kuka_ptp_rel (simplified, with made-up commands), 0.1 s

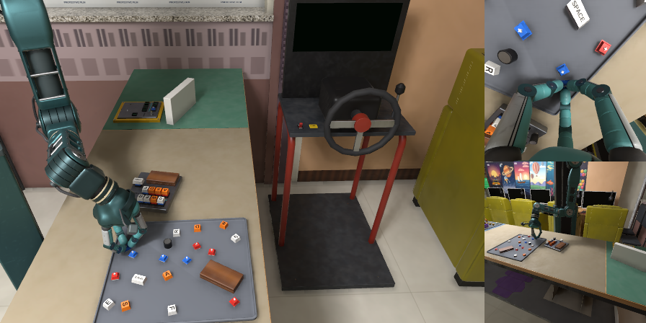R joints 101 -2 105 38 -88 112, 86 -313 826, 0 0 -100, -87 50 0, 6, tips 0 -13 152, 10 6 151, -8 5 151. Torso joints 740. Base. Camera -61 -949 1495, 50 64 -58, 79 -62 1

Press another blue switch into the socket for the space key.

GRIP(21.6)
SET_index({index_x 1.8, index_y 0.4, index_z -0.5})
SET_middle({middle_x -0.9, middle_y 0.1, middle_z -0.1})
